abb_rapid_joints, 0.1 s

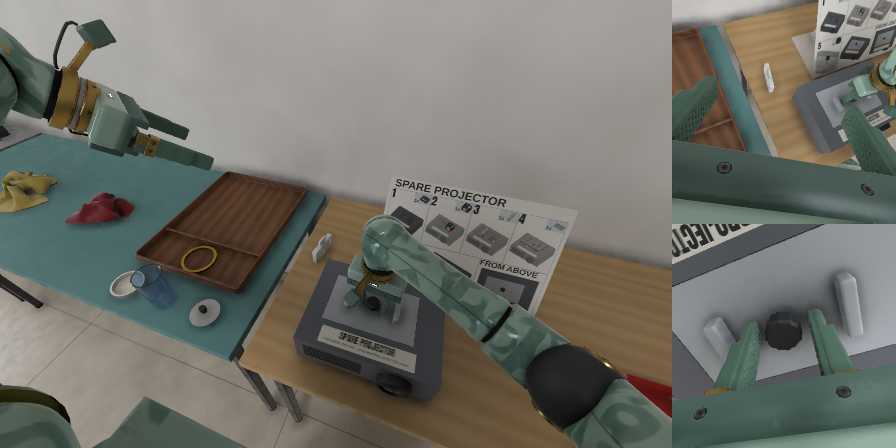R joints 56 -4 -69 69 84 -116 108, 447 56 120, 0 0 -100, 10 100 0, 42. L joints 7 68 33 124 123 -98 -154, 418 376 458, 63 -41 -65, -54 -84 1, 110. Torso joints 390. Base. Camera 126 28 670, 67 24 -70, 34 -94 0
T_ROB_R: MoveAbsJ [56.4,-3.8,-69.1,69.1,84.4,-115.7,108.0], vmax, fine, tool0;
T_ROB_R: g_MoveTo 42.0;
T_ROB_L: MoveAbsJ [7.2,67.5,32.6,124.0,123.1,-98.5,-153.7], vmax, fine, tool0;
T_ROB_L: g_MoveTo 110.0;
Set_torso [389.9];
Set_base [0.0,0.0,0.0];

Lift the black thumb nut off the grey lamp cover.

T_ROB_R: MoveAbsJ [55.7,-4.1,-68.1,69.0,83.8,-116.7,134.4], vmax, fine, tool0;
